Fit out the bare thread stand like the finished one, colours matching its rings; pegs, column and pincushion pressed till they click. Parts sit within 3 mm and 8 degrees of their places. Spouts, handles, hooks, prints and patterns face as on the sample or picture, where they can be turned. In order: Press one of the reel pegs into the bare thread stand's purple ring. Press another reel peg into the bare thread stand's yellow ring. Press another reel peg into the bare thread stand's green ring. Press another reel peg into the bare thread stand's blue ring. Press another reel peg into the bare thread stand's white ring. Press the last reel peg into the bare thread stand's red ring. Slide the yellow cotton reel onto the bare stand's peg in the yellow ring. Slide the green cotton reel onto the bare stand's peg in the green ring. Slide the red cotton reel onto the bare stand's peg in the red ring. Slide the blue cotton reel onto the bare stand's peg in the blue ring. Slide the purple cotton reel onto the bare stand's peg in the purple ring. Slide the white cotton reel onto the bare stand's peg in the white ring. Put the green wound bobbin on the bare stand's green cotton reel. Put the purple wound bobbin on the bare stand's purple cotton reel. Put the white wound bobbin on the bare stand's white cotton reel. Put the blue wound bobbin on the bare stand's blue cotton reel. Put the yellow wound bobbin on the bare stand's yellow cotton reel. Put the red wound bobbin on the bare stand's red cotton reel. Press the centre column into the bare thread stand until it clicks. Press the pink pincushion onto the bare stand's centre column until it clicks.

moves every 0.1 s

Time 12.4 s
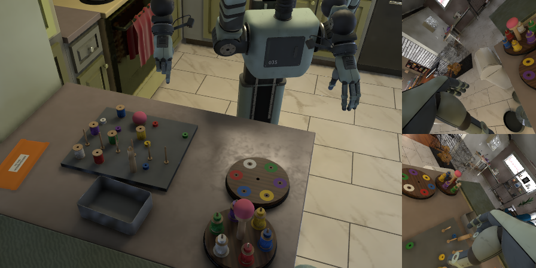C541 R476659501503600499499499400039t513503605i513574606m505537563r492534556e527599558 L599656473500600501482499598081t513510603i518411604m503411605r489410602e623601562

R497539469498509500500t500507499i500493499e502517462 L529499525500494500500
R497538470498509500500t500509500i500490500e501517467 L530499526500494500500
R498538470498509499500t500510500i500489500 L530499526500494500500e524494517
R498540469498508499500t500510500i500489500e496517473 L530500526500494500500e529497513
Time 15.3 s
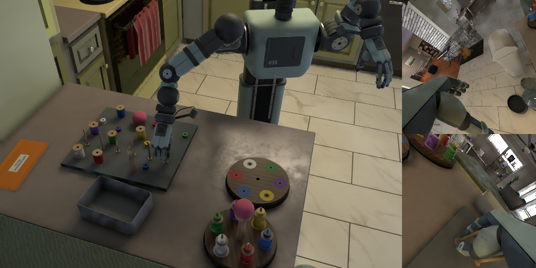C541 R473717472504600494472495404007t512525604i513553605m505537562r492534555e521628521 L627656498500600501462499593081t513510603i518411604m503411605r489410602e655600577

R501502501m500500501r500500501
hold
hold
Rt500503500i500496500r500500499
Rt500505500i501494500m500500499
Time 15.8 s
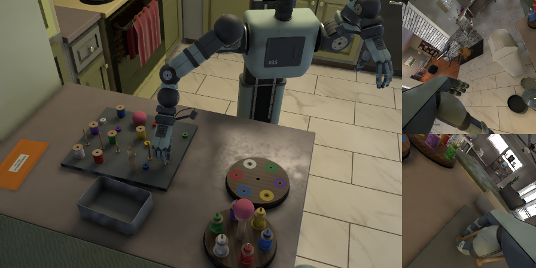C541 R473718472504600494472495404005t513527605i513552606m505537563r492534556e521628521 L628656498500600501462499593081t513510603i518411604m503411605r489410602e655600577

Rt500505500i501494500
Rt500505500i501494500
Rt500505500i501494499
Rt500502499i500496498
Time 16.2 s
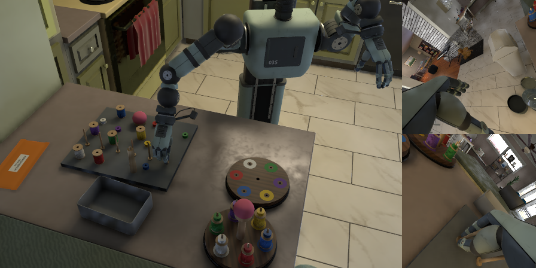C541 R473718472504600494472495404000t512531605i514546606m505537562r492534555e521628521 L628656498500600501462499593081t513510603i518411604m503411605r489410602e655600577

R501495502m500500499r500500499
R501489502i500498499
R508483499500499500500m500500498r500500498
R521479495500498500500
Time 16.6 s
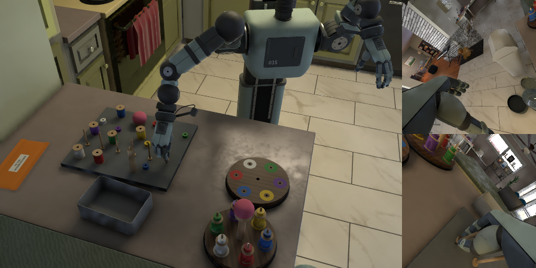C541 R474714472504600494473495404000t512531604i514546606m505537561r492534554e523626523 L627656498500600501462499593081t513510603i518411604m503411605r489410602e655600577

R535481491500496500500
R547487488500493500500e535497505
R553492486500492500500
R554495486500491500500e530497508
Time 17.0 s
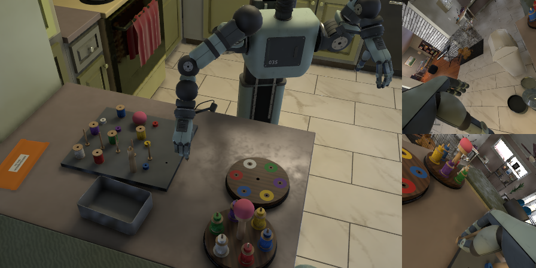C541 R493708467504600494481495402000t512531604i514546606m505537560r492534553e537623526 L628656498500600501462499593081t513510603i518411604m503411605r489410602e655600577

R553495486500490500500e518490513
R552496487500489499500e508487514
R553496486500489499500e503488513
R553497486500490500500e500490510
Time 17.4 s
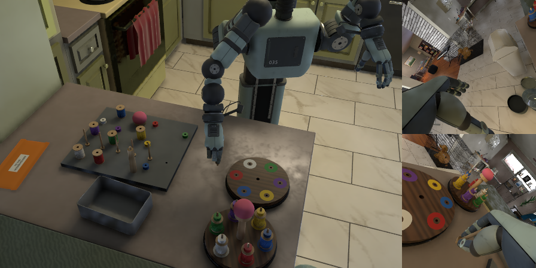C541 R517707460506600496498496400000t512531604i514546606m505537560r492534553e543618532 L628656498500600501462499593081t513510603i518411604m503411605r489410602e655600577

R553498486500490500500e497493506
R553499485500490500500e495496502
R552500486500490500500e494500498
R549499487499491499500e499504495
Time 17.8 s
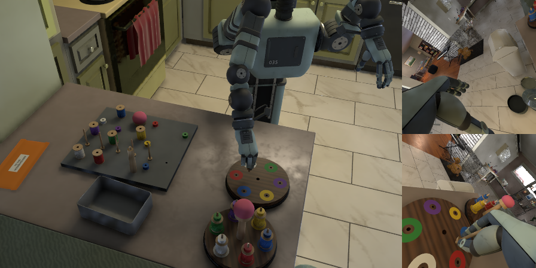C541 R541706454506600497513496401000t512531604i514546606m505537560r492534553e541616534 L628656498500600501462499593081t513510603i518411604m503411605r489410602e655600577

R544500489499493499500e503507494
R538502491500494500500e503509493
R530503493500496500500e504509493
R522503494499497500500
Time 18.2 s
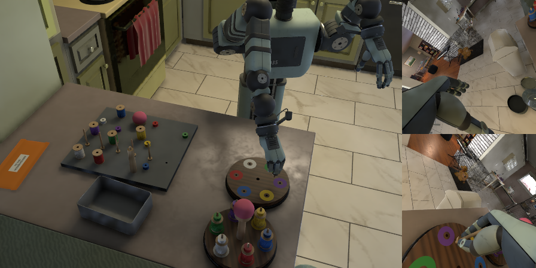C541 R558707449506600497522496403000t512531604i514546606m505537560r492534553e543619531 L628656498500600501462499593081t513510603i518411604m503411605r489410602e655600577

R514505497
R507507500
R502506501e496505494
hold
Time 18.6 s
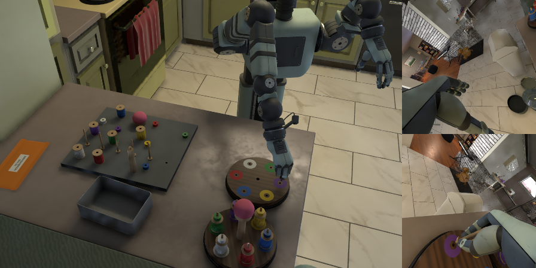C541 R562709448506600497523495403000t512531604i514546606m505537560r492534553e544621530 L628656498500600501462499593081t513510603i518411604m503411605r489410602e655600577

hold
R499499501500499500500
hold
hold
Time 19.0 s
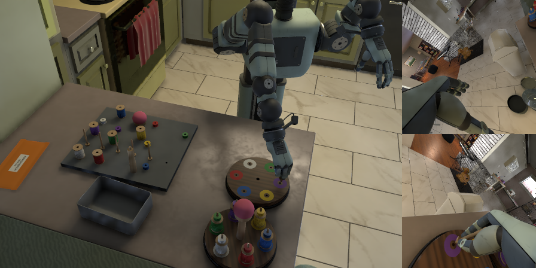C541 R562710448506600497524495403000t512531604i514546606m505537560r492534553e543621529 L628656498500600501462499593081t513510603i518411604m503411605r489410602e655600577

hold
hold
R499500501
hold
hold
R499499501
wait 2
R499502502
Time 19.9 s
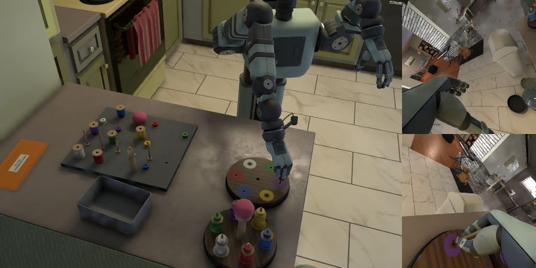C541 R562710448506600497524495403000t512531604i514546606m505537560r492534553e543621529 L628656498500600501462499593081t513510603i518411604m503411605r489410602e655600577

R498505502t501502499
R498506502
R499506501
R500506501
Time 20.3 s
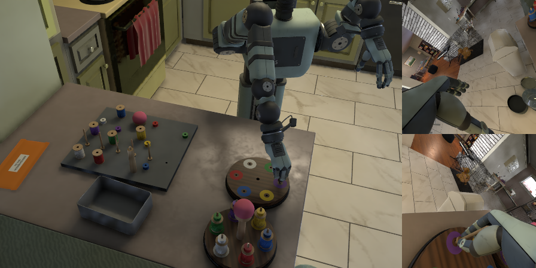C541 R561712448506600497524495403000t513531604i514546606m505537560r492534553e543622528 L628656498500600501462499593081t513510603i518411604m503411605r489410602e655600577

R499506501
hold
hold
hold
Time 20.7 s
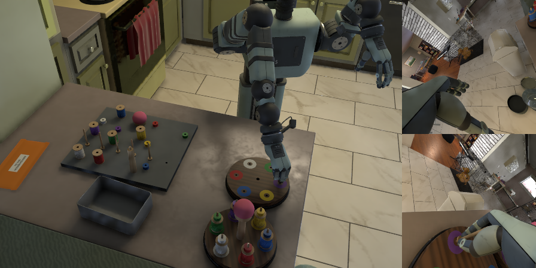C541 R561714448507600496524495403000t513531604i514546606m505537560r492534553e543623528 L628656498500600501462499593081t513510603i518411604m503411605r489410602e655600577

R499506501
R499508501
R499510501
R499511502
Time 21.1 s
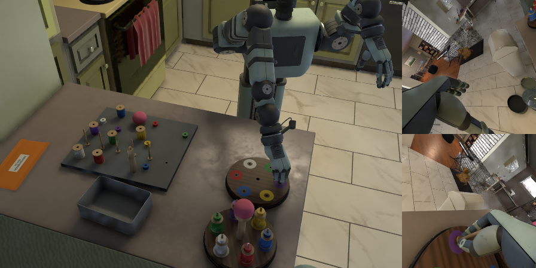C541 R561714448507600496524495403000t513531604i514546606m505537560r492534553e543624527 L628656499500600500462499593081t513510603i518411604m503411605r489410602e655600577

R498513502
R498516502501500500500
R498517503
R498516502
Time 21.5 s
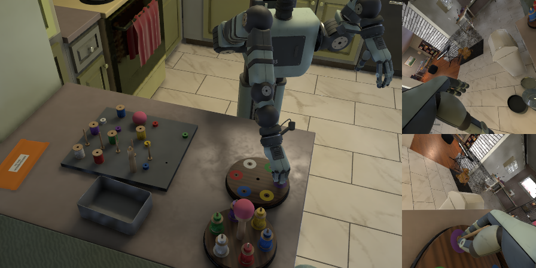C541 R561716448507600495524493403000t513531603i514546606m505537560r492534553e543624527 L628656499500600500462499593081t513510603i518411604m503411605r489410602e655600577

hold
hold
R498516502
hold
R498515502
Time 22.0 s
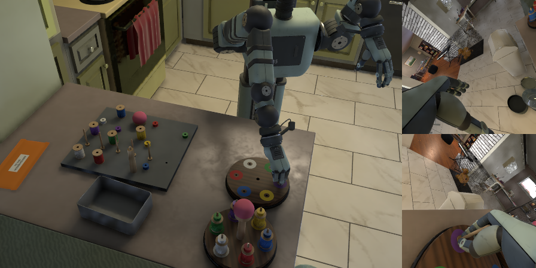C541 R561716448507600495524493403000t513532603i514546606m505537560r492534553e543625526 L628656499500600500462500593081t513510603i518411604m503411605r489410602e655600577

R498506501
R499497500
R499491500t500501500i500499500
R499485501t500501499
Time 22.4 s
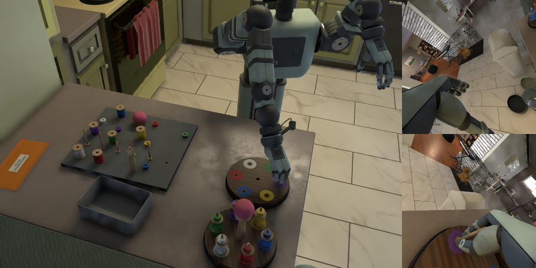C541 R561714448507600497524496403000t513530604i514546606m505537560r492534553e543623527 L628656497500600501462499593081t513510603i518411604m503411605r489410602e655600577

R500476503t500501499i500501500
R499468503i500502500
R493463504500501500500t500499500i500502500
R482462505500503500500t500497500i499503500
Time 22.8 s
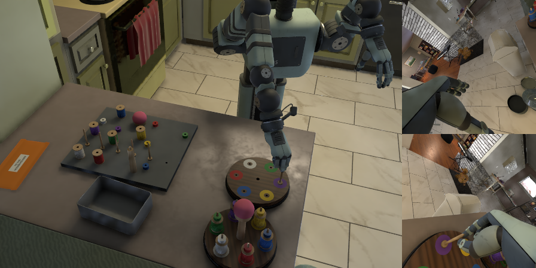C541 R559700449507600496523495403000t513530603i513548606m505537560r492534553e541617533 L628656498500600501462499593081t513510603i518411604m503411605r489410602e655600578

R466475510500505500500t500495500i499507499m500500501r500500501
R451488515500506500500t500495501
R445495517500508500500m500500502r500500502
R445497517500509500500i500502500
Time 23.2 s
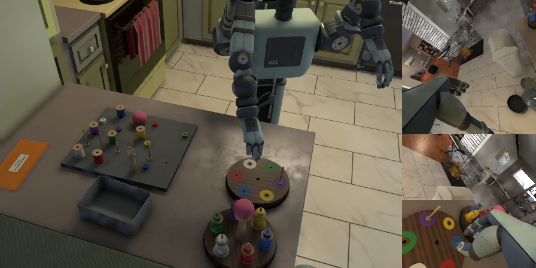C541 R538694455506600495512495401008t513525604i513554605m505537562r492534555e533609540 L628656498500600501462499593081t513510603i518411604m503411605r489410602e655600577

R447499516500509500500
R446499516501510500500
R446499517501510500500
R446499517500511501500
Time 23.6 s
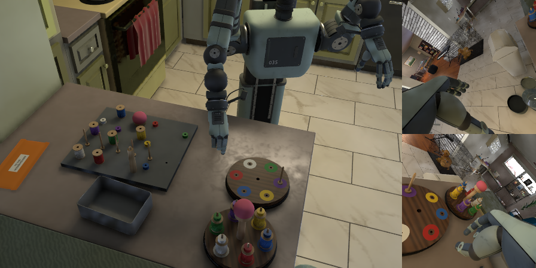C541 R517694461506600495500495400009t513524604i513554605m505537562r492534555e522606544 L628656498500600501462499593081t513510603i518411604m503411605r489410602e655600577

R446500517500511501500
R446500517500511500500e481499504
R446500517500511500500
R447500517500511501500
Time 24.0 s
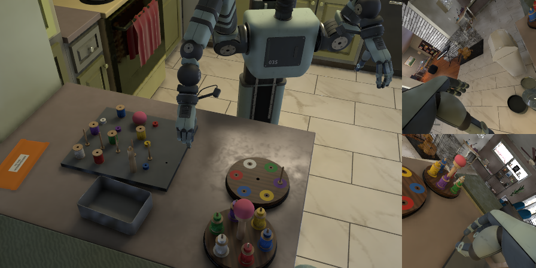C541 R493694467505600494483495402009t513524604i513554605m505537562r492534555e514605547 L628656498500600501462499593081t513510603i518411604m503411605r489410602e655600577

R447501517501510501500
R447501516501510500500
R448502516500510500500
R450502516500509501500
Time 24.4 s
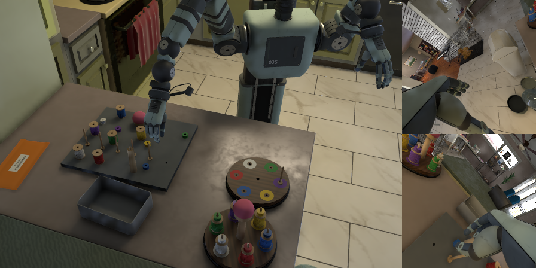C541 R466696475504600494466496406009t513524604i513554605m505537562r492534555e503606549 L627656498500600501462499593081t513510603i518411604m503411605r489410602e655600577

R454502515500507501500
R459503514500506500500
R467503511500505500500
R475503509500503501500
